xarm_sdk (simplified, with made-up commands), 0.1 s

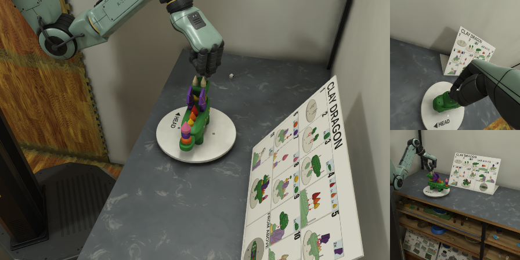R 534 -275 186, 0 0 -100, 37 -93 0, 0, tips 20 49 147, 23 63 149, 8 53 82, -13 48 74. Base. Camera 251 -992 715, 24 68 -69, 94 -34 -1
arm.set_servo_cartesian([534.3, -275.0, 185.9, -179.8, 0.1, 21.6])
arm.set_gripper_position(0)
arm.move_thumb(20.0, 49.2, 146.8)
arm.move_index(22.9, 63.1, 148.6)
arm.move_middle(8.0, 52.6, 82.4)
arm.move_ring(-13.4, 48.5, 73.9)
base.move(0.0, 0.0, 0.0)

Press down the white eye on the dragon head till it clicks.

arm.set_servo_cartesian([534.4, -275.1, 183.0, -179.8, 0.1, 19.6])
arm.move_thumb(19.5, 46.6, 147.4)
arm.move_index(21.9, 66.5, 149.7)
arm.move_middle(8.0, 52.5, 88.9)
arm.move_ring(-13.5, 48.4, 79.0)
